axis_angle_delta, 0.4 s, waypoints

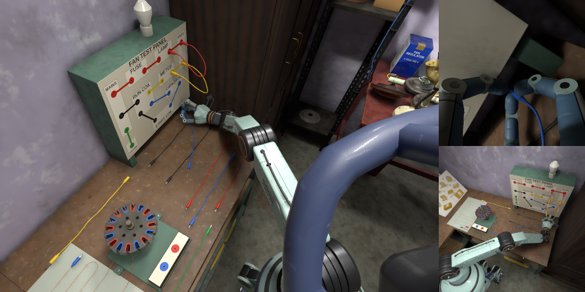R 674 -484 47, 99 0 -14, -14 0 -99, 10, tips 0 -15 131, 11 6 132, -11 6 132. Base. Camera 140 236 852, 26 -58 -77, -88 -46 5

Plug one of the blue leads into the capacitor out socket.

position: -0.3 -0.1 1.9; rotation: 0.03 -1.00 -0.01 6.2; gripper: 0.0; thumb: 0.0 0.6 -0.4; index: -1.3 -0.5 -0.9; middle: 1.3 -0.5 -0.9
base: 0.0 0.0 0.0
